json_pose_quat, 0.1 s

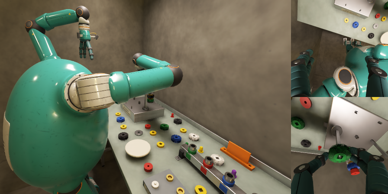R 494 48 212, 40 12 -91, -13 99 7, 50, tips 0 -34 145, 12 33 146, -12 34 146. L 189 266 427, 0 0 -100, 0 -100 0, 126, tips 0 75 145, 12 -74 147, -12 -74 147. Base. Camera -141 -648 489, 64 70 -33, 75 -66 3
{"right": {"position": [0.494, 0.048, 0.212], "rotation": [0.208, -0.057, 0.975, 0.049], "gripper": 0.050, "thumb": [0.000, -0.034, 0.145], "index": [0.012, 0.033, 0.146], "middle": [-0.012, 0.034, 0.146]}, "left": {"position": [0.189, 0.266, 0.427], "rotation": [0.001, 1.000, 0.000, 0.000], "gripper": 0.126, "thumb": [0.000, 0.075, 0.145], "index": [0.012, -0.074, 0.147], "middle": [-0.012, -0.074, 0.147]}, "base": [0.000, 0.000, 0.000]}

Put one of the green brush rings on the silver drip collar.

{"right": {"position": [0.494, 0.048, 0.191], "gripper": 0.035, "thumb": [0.000, -0.018, 0.142], "index": [0.012, 0.022, 0.144], "middle": [-0.012, 0.020, 0.143]}}
